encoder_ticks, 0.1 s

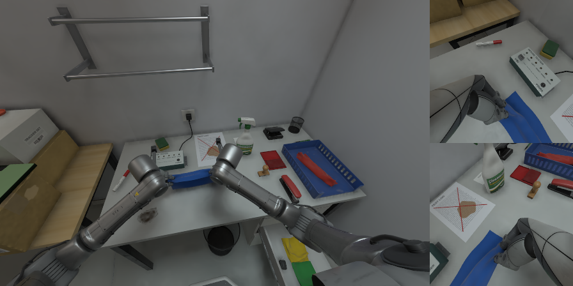R joints 23 21 -38 113 19 -99 141, 589 -98 850, 27 64 -72, 21 -77 -60, 0, tips 17 42 135, 24 53 135, 6 52 136, -11 51 131. L joints 26 28 -44 114 25 -95 147, 592 101 851, 26 -65 -72, -23 -76 61, 0, tips 18 -45 135, 26 -55 136, 7 -54 135, -11 -52 131. Torso joints 772. Base. Head -11 43. Camera 137 -16 1476, 72 -15 -68, -20 -98 0
2306,2292,1612,3336,2264,924,3648,0,17,42,135,24,53,135,6,52,136,-11,51,131,2349,2371,1545,3348,2333,972,3720,0,18,-45,135,26,-55,136,7,-54,135,-11,-52,131,772,0,0,2048,1918,2536

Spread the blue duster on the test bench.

2287,2289,1607,3337,2272,915,3651,0,21,74,120,20,36,128,6,43,131,-11,52,131,2335,2375,1532,3352,2346,964,3729,0,22,-77,120,20,-36,127,6,-45,130,-11,-52,131,772,0,0,2048,1917,2536
